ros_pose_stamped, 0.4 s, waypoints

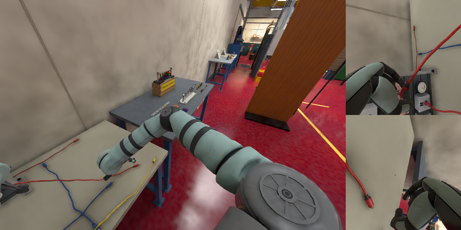R 526 -146 81, -9 -57 -82, 99 -16 0, 12, tips 14 22 90, 15 57 92, 5 36 62. L 574 278 205, 8 57 -82, -99 14 0, 3, tips 14 -27 91, 16 -48 92, 5 -38 54. Base. Head -38 31. Camera 107 -55 637, 64 -52 -57, -61 -79 5
right_pose: {position: {x: 0.5257, y: -0.1459, z: 0.0810}, orientation: {x: 0.724, y: 0.619, z: -0.231, w: 0.196}}
right_gripper: {position: 0.0121}
right_thumb: {thumb_x: 0.0145, thumb_y: 0.0219, thumb_z: 0.0902}
right_index: {index_x: 0.0147, index_y: 0.0567, index_z: 0.0918}
right_middle: {middle_x: 0.0048, middle_y: 0.0364, middle_z: 0.0621}
left_pose: {position: {x: 0.5743, y: 0.2780, z: 0.2052}, orientation: {x: -0.624, y: 0.721, z: 0.198, w: 0.226}}
left_gripper: {position: 0.0031}
left_thumb: {thumb_x: 0.0145, thumb_y: -0.0273, thumb_z: 0.0907}
left_index: {index_x: 0.0156, index_y: -0.0483, index_z: 0.0920}
left_middle: {middle_x: 0.0052, middle_y: -0.0376, middle_z: 0.0544}
base: {forward: 0.0000, left: 0.0000, turn_left: 0.000}
head: {pan: -0.656, tilt: 0.541}

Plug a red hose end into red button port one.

right_pose: {position: {x: 0.5200, y: -0.1468, z: 0.0003}, orientation: {x: 0.722, y: 0.624, z: -0.227, w: 0.196}}
right_thumb: {thumb_x: 0.0142, thumb_y: 0.0226, thumb_z: 0.0903}
right_middle: {middle_x: 0.0052, middle_y: 0.0363, middle_z: 0.0616}
left_pose: {position: {x: 0.5742, y: 0.2781, z: 0.2054}, orientation: {x: -0.624, y: 0.721, z: 0.198, w: 0.226}}
left_gripper: {position: 0.0000}
left_thumb: {thumb_x: 0.0152, thumb_y: -0.0314, thumb_z: 0.0884}
left_index: {index_x: 0.0162, index_y: -0.0443, index_z: 0.0899}
left_middle: {middle_x: 0.0052, middle_y: -0.0376, middle_z: 0.0540}
base: {forward: -0.0003, left: 0.0001, turn_left: 0.000}
